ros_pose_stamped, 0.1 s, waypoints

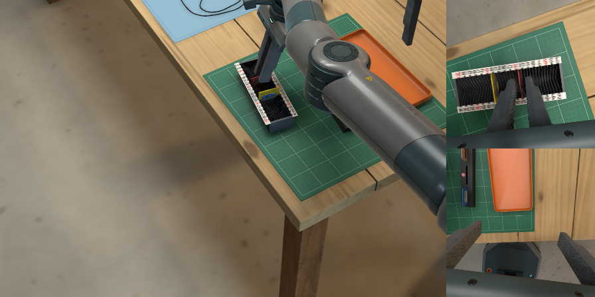R 657 10 232, 0 0 -100, 0 -100 0, 128. L 820 324 62, 0 26 -96, 100 0 0, 16. Camera -259 767 1275, 59 -19 -79, -33 -94 -3
right_pose: {position: {x: 0.6573, y: 0.0098, z: 0.2315}, orientation: {x: 1.000, y: 0.000, z: -0.001, w: 0.001}}
right_gripper: {position: 0.1280}
left_pose: {position: {x: 0.8202, y: 0.3237, z: 0.0615}, orientation: {x: -0.700, y: -0.702, z: -0.094, w: 0.094}}
left_gripper: {position: 0.0162}

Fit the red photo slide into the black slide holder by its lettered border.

right_pose: {position: {x: 0.6571, y: 0.0091, z: 0.2313}, orientation: {x: 1.000, y: 0.000, z: 0.000, w: 0.001}}
left_pose: {position: {x: 0.8201, y: 0.3241, z: 0.0598}, orientation: {x: -0.700, y: -0.702, z: -0.090, w: 0.095}}
